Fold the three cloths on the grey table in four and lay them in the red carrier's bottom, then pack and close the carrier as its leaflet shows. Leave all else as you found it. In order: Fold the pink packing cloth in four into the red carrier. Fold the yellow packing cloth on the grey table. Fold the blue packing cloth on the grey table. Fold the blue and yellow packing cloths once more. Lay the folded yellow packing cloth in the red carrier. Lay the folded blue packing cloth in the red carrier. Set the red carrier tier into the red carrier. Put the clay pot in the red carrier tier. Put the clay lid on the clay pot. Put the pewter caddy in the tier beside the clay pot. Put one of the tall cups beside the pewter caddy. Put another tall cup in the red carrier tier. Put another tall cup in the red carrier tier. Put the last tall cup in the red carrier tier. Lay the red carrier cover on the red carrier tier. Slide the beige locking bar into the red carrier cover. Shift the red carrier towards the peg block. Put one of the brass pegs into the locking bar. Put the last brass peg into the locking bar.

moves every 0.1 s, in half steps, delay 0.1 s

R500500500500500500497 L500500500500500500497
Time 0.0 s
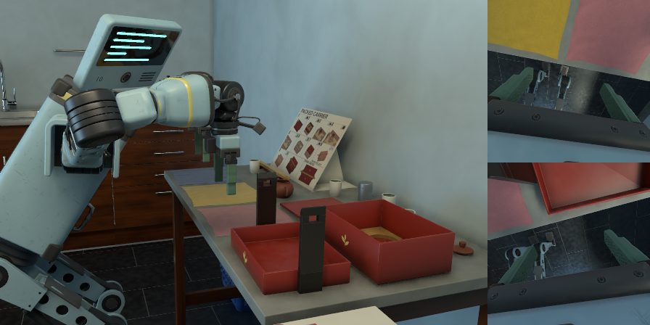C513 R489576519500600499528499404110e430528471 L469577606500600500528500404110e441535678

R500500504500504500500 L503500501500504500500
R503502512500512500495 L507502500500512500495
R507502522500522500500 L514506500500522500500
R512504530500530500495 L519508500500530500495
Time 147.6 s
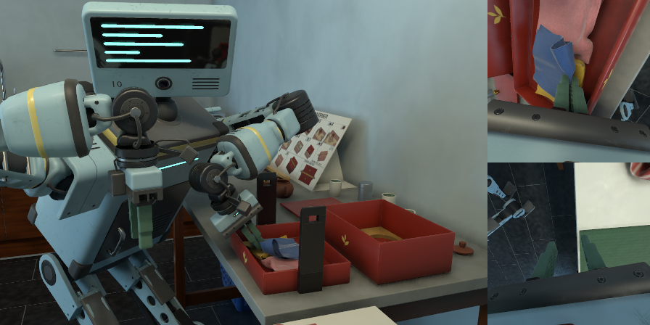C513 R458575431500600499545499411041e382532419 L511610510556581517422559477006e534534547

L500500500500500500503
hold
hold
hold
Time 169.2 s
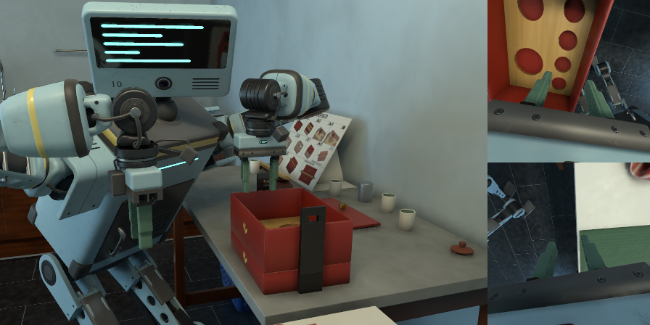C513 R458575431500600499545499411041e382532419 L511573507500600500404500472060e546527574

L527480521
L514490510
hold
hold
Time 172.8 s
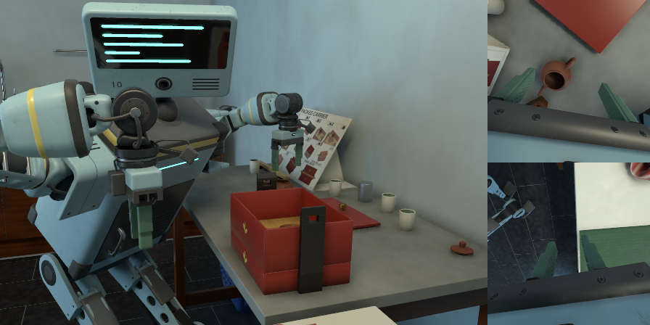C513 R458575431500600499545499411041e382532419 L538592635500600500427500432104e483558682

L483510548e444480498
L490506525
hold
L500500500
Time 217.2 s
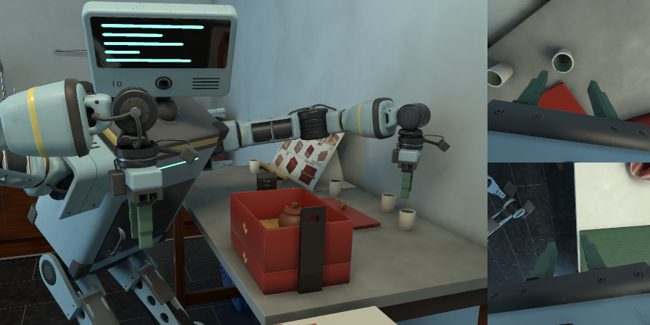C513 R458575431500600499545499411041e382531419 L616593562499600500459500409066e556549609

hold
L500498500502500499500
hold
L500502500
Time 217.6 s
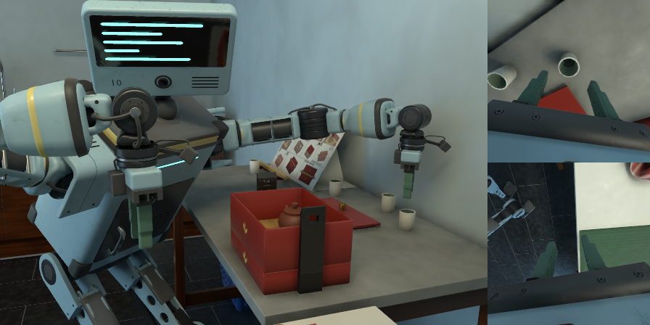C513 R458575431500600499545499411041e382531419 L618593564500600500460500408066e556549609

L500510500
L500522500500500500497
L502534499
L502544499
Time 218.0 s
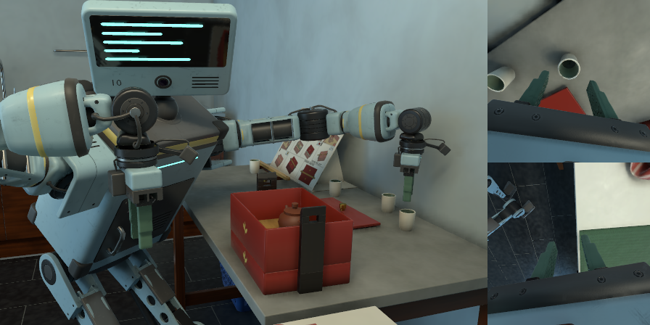C513 R458575431500600499545499411041e382531419 L618597564500600500460500408063e556550609

L501548497
L501548497
L500538500
L501528502
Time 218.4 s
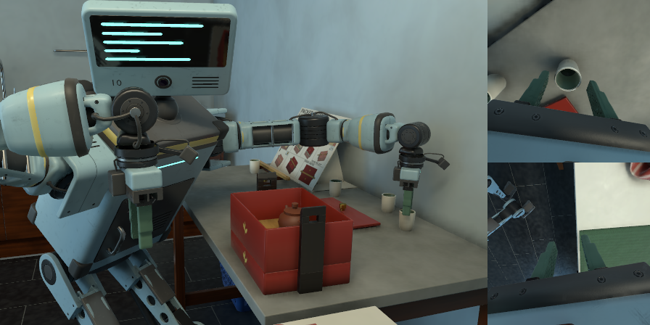C513 R458575431500600499545499411041e382531419 L618607563500600500460500408063e556555610

hold
L500504500
hold
hold
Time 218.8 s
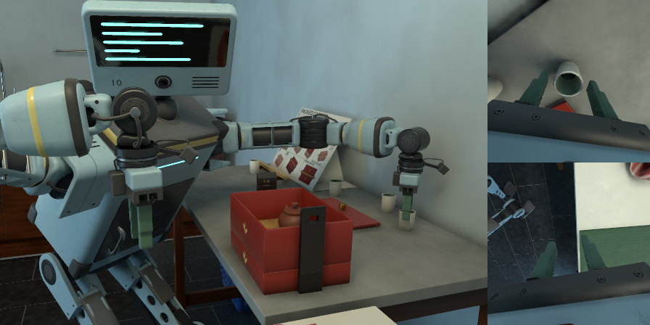C513 R458575431500600499545499411041e382531419 L618609563500600500460500408063e556557610

L500500500500500500497
hold
L500500500500500500497
hold
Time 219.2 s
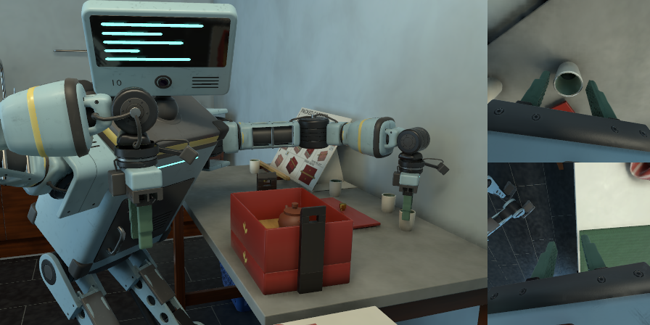C513 R458575431500600499545499411041e382531419 L618609563500600500460500408057e556557610

L500500500500500500497
hold
L500500500500500500497
hold
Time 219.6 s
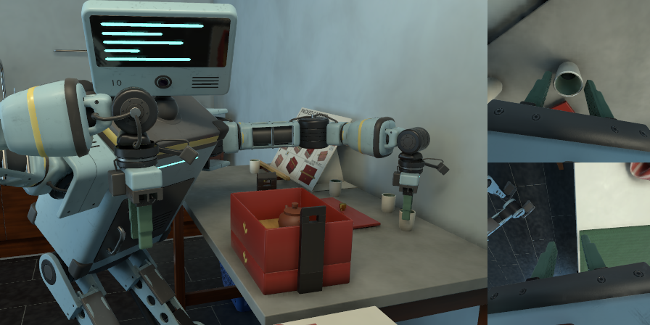C513 R458575431500600499545499411041e382531419 L618609563500600500460500408051e556557610

L500500500500500500497
hold
L500500500500500500497
hold
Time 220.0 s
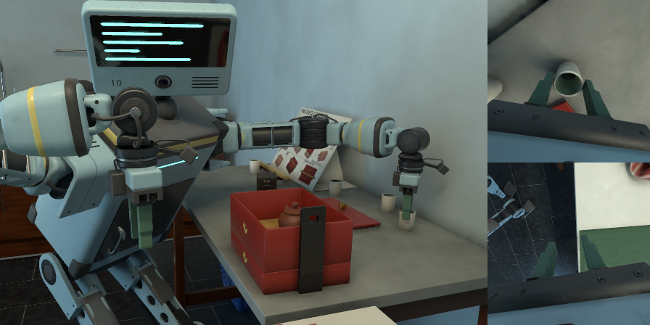C513 R458575431500600499545499411041e382531419 L618609563500600500460500408045e556557610

L500500500500500500497
hold
L500500500500500500497
hold
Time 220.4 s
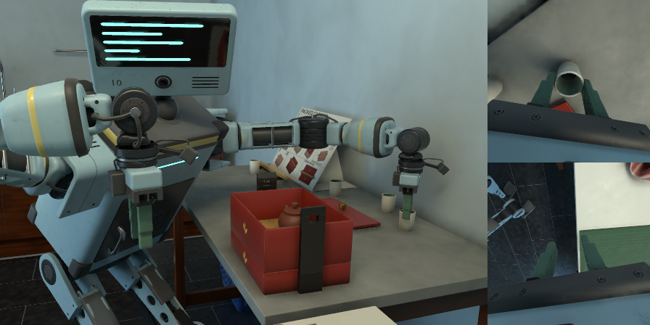C513 R458575431500600499545499411041e382531419 L618609563500600500460500408043e556557610

L500500500500500500497
hold
L500500500500500500497
hold
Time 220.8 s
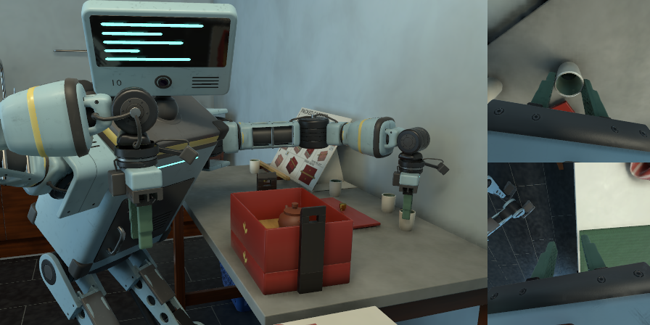C513 R458575431500600499545499411041e382531419 L618609563500600500460500408043e556557610

hold
hold
L499488498
L497476499
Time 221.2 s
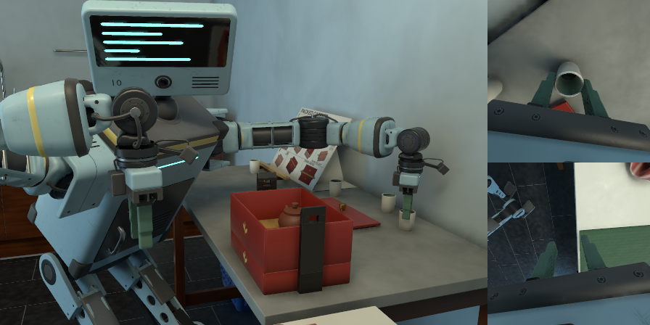C513 R458575431500600499545499411041e382531419 L618609563500600500460500408043e556557610

L495460496e498476501
L492450495
L484446486
L476446477500502500500
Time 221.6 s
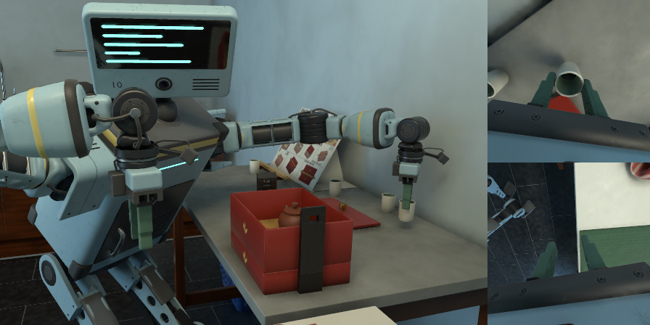C513 R458575431500600499545499411041e382532419 L617600562500600500460500408043e556553610

L461450465500504500500
L448454455500506500500
L439454449500506500500
L435454446499506503500e496474493
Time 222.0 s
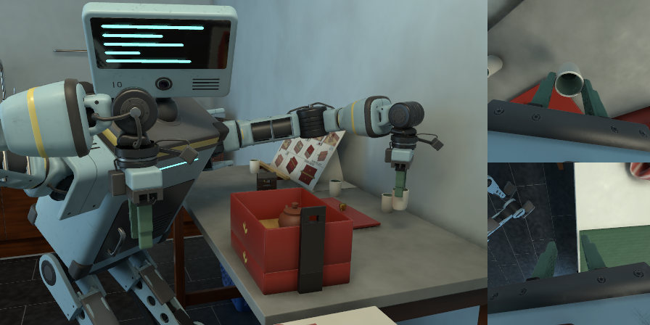C513 R458574431500600499545499411041e382532419 L607590554501600500457500410043e555548611

L433454443499506503500
L433456443500506500500
L433456443500506500500
L433454443500506500500
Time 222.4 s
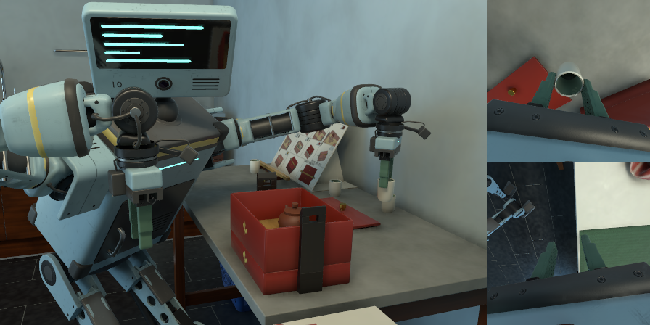C513 R458575431500600499545499411041e382532419 L591579541500600500453500412043e555542607

L433454443500506500500
L433458443501506502500e494470464
L432464441501506502500
L431472440500506500500
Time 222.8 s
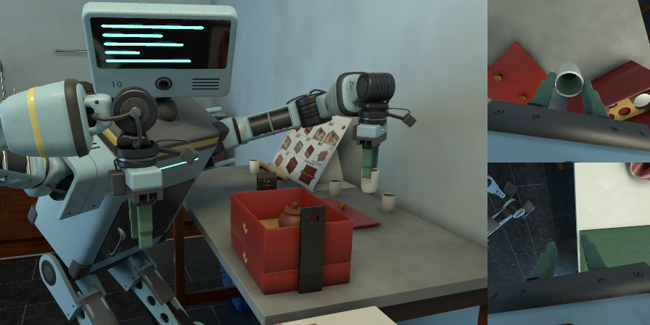C513 R458574431500600499545499411041e382531419 L576569528500600501449501414043e554537599

L428484439498506501500
L427490437498506501500
L427496437500506500500e491486452
L426500436500504500500e488486448
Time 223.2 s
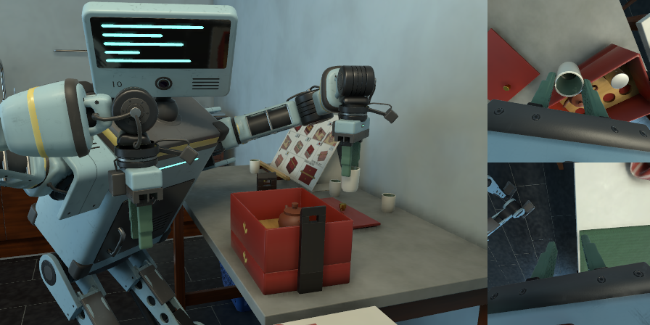C513 R458575431500600499545499411041e382532419 L562567516500600500445500416043e553535591

L424500437500504500500e486488445
L424500437500506500500e484492441
L424500437500506500500e479488437
L424500437498504501500e477488437
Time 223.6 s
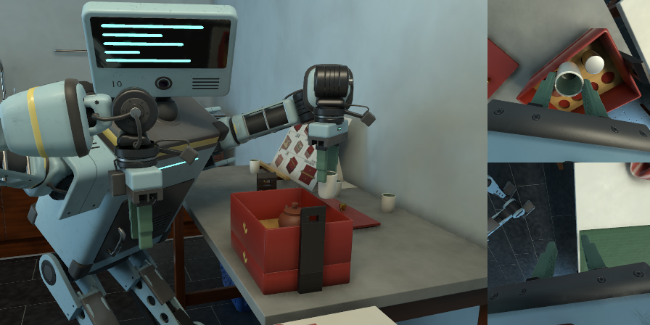C513 R458575431500600499545499411041e382531419 L546567503501600500442501418043e550532579

L425500438498504501500e474490436
L427500437500506500500e468492435
L432504441500506500500e468494438
L438510447
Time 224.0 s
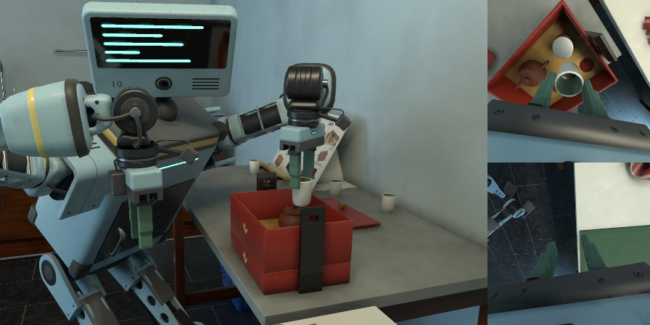C513 R458575431500600499545499411041e382532419 L528567488500600500439501421043e542530562

L452520462498502501500
L468532473
L484542486500502500500
L495548496
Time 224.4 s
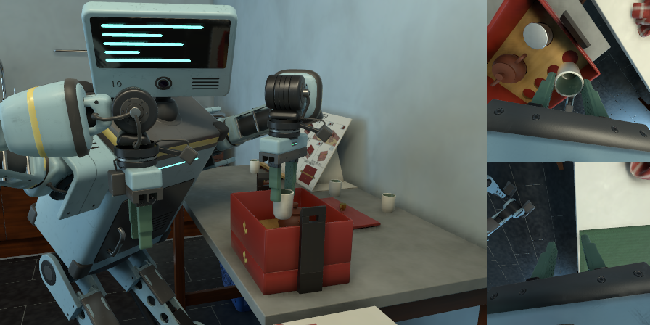C513 R458575431500600499545499411041e382531419 L520573482500600500438500421043e539531556

L500542500
L501532502
L500516500
hold
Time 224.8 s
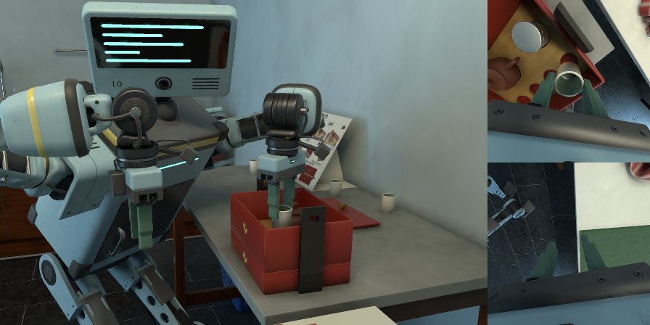C513 R458575431500600499545499411041e382531419 L520581481500600500438500422043e541536555

hold
hold
L500506500
L500514500e501500502
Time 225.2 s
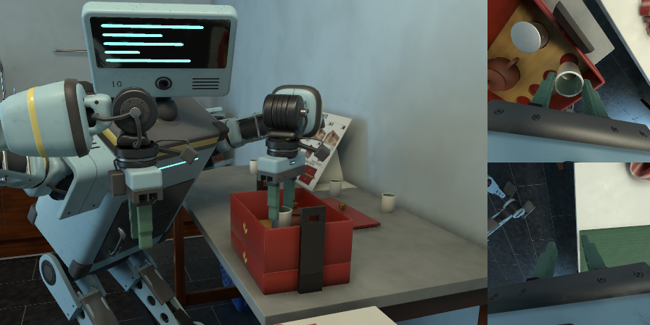C513 R458575431500600499545499411041e382531419 L520581481500600500438500422043e541536555

L500524500
L500530500
L500536500
L500534500
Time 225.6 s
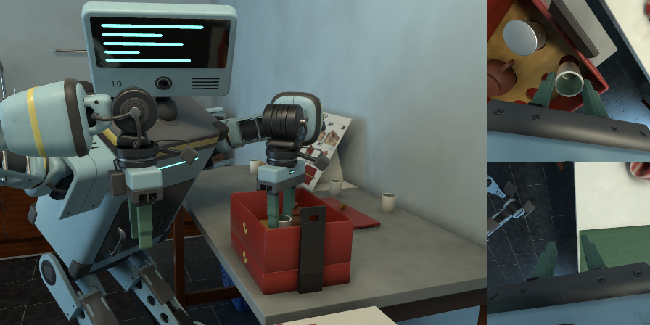C513 R458575431500600499545499411041e382531419 L520587481500600500438500422043e541538555

L499528498
L499520498
L498514501
L500512500
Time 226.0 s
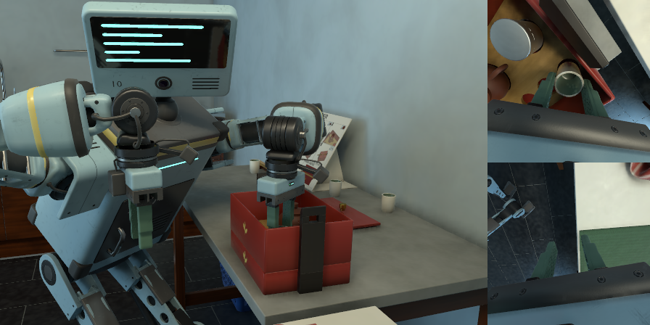C513 R458575431500600499545499411041e382531419 L520592481500600500438500422043e542541555

L500508500
L500508500
L500508500
L500508500
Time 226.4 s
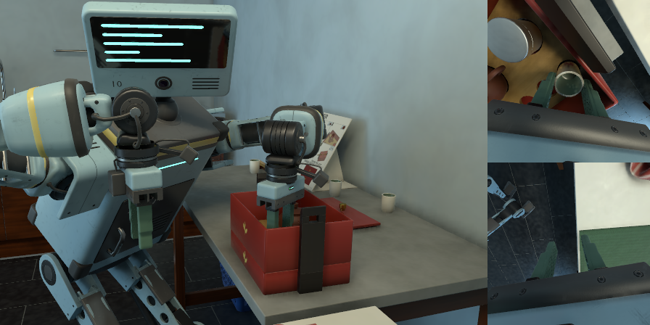C513 R458575431500600499545499411041e382531419 L520594481500600500438500422043e543542555

L500506500
L500504500
L500502500
hold
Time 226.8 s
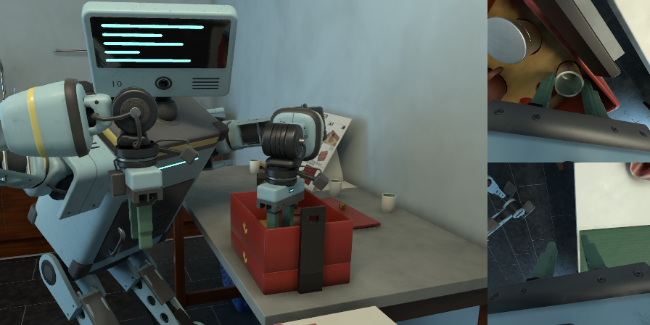C513 R458575431500600499545499411041e382531419 L520595481500600500438500422043e543543555

hold
L500504500
hold
L500506500
